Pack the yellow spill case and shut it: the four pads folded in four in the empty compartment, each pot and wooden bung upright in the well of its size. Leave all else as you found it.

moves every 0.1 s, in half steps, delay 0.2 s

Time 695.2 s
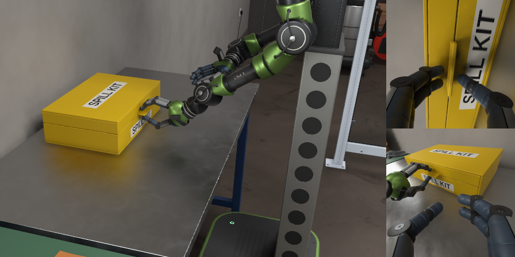C526 R510647656414537464462500592025t500478646i512520647m488521647e620576689 L467662613404512527511599496023t500521646i512481647m488480647e577580573

R502490500t500478500i500523500m500522500 L541498490t500523500i500476500m500477500
R503486504t500486499 L542492487499500496500
R502480512m500507499 L540478486498500490500i500492499
R504476522 L538462486497500484500
R506472527502502498500 L534448487496500480500
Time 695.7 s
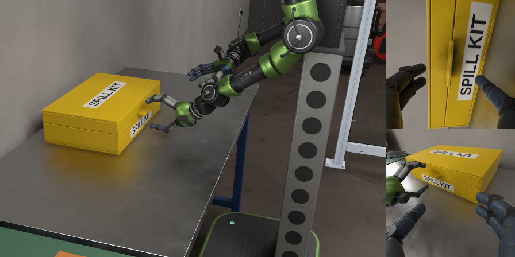C526 R510645657414537464462500592083t500449646i512550647m488549647e622575689 L474661611404513527512599496082t500551646i512451647m488451647e583577569

R506470529 L529440490494500479500
R506468529503504493500 L527434492493500477500
R506466527502508491500 L525430493494500479500
R505464525504510489500 L523428493496500478500
R505464523504510489500 L521426494496500478500
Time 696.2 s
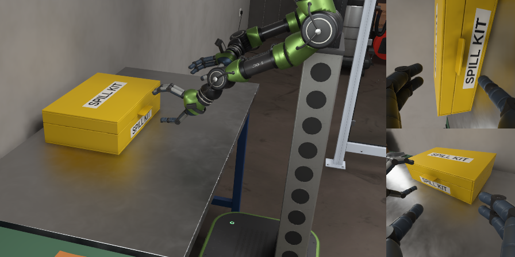C526 R511639663415540467464500593086t500448645i512551647m488551646e625573680 L481649608408529525528596492085t500552646i512449646m488450647e594571564

R505462523504510489500 L518426496496502478500
R504464522504510489500 L514428497494502481500
R504468518504508489500 L508436498494500483500
R504474511502506491500 L505450497495500487500
R502484508 L502468500
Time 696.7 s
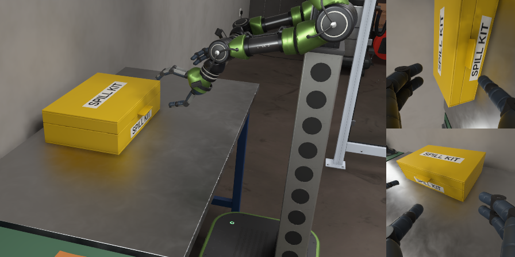C526 R513631667416548474470500595086t500448645i512551647m488551646e629569677 L485634607413544524542590488085t500552646i512449646m488450647e601566563

hold
hold
hold
hold
hold
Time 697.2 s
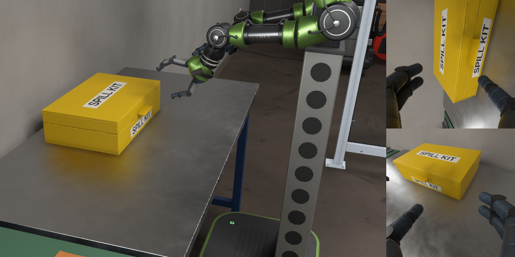C526 R513630668417550475471500596086t500448645i512551647m488551646e630569676 L485630607415547524545588487085t500552646i512449646m488450647e601566563

hold
R498502500
hold
hold
hold
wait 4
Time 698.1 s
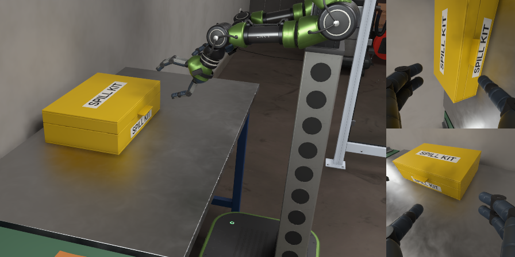C526 R513630668417550475471500596086t500448645i512551647m488551646e630569676 L485630607415547524545588487085t500552646i512449646m488450647e601566563

hold
hold
hold
hold
hold
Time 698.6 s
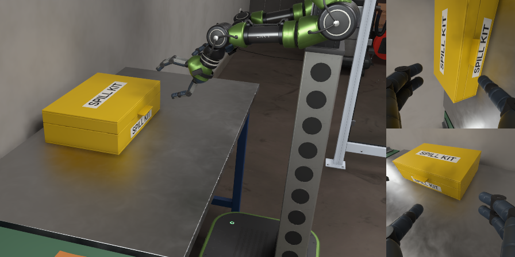C526 R513630668417550475471500596086t500448645i512551647m488551646e630569676 L485630607415547524545588487085t500552646i512449646m488450647e601566563

done
